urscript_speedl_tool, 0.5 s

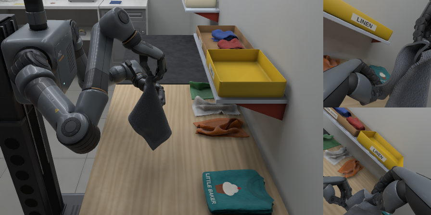R -29 423 918, 3 100 0, 99 -3 12, 0, tips 15 43 121, 24 57 125, 6 58 125, -13 51 121. L -29 569 962, -2 45 -89, -100 1 3, 0, tips 17 -43 122, 24 -56 124, 6 -54 124, -13 -50 121. Base. Camera 782, 0 51 86, 100 0 0

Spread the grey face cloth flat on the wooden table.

speedl(in_tool([0.010, 0.035, 0.029, -0.09, 0.03, -0.38]), a=5) # right
rq_move(255) # right
set_thumb([0.000, 0.000, 0.000]) # right
set_index([0.000, 0.000, 0.000]) # right
set_middle([0.000, 0.000, 0.000]) # right
set_ring([0.000, 0.000, 0.000]) # right
speedl(in_tool([-0.020, -0.032, -0.081, -0.06, -0.48, 0.14]), a=5) # left
rq_move(255) # left
set_thumb([0.000, 0.000, 0.000]) # left
set_index([0.000, 0.000, 0.000]) # left
set_middle([0.000, 0.000, 0.000]) # left
set_ring([0.000, 0.000, 0.000]) # left
set_base([0.000, 0.000, 0.000])
